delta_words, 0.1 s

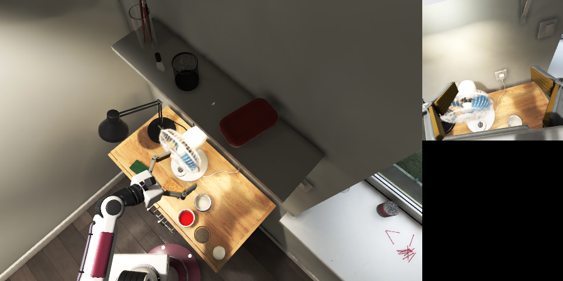R -104 941 295, 70 44 56, 63 -1 -78, 142. Camera 1489, 0 92 40, 100 0 0

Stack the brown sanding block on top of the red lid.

R left 18 down 68 away 7 tipnear 3 ccw 2 tipleft 3
